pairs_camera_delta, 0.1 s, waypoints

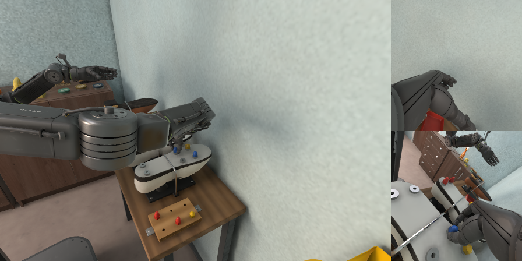R -71 65 755, -4 85 53, -70 -40 59, 7, tips 13 25 105, 13 54 105, 6 36 62, -8 34 55, -18 33 50. L -377 -239 912, 92 29 -24, -36 46 -81, 81, tips 13 10 103, 18 -89 104, 3 -89 105, -11 -90 102, -24 -88 86. Base. Camera 592, 3 -85 -53

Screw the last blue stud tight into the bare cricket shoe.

R: position x=+0 y=+1 z=+0 rotation rx=+0.0 ry=+0.6 rz=+0.1 grip=-7 thumb thumb_x=+0 thumb_y=+9 thumb_z=-3 index index_x=+1 index_y=-9 index_z=-2 middle middle_x=+0 middle_y=+0 middle_z=+0 ring ring_x=+0 ring_y=+0 ring_z=+0 little little_x=+0 little_y=+0 little_z=+0 | L: position x=+0 y=+0 z=+1 rotation rx=+0.0 ry=+0.0 rz=+0.0 | base forward=+0 left=+0 turn_left=+0.0
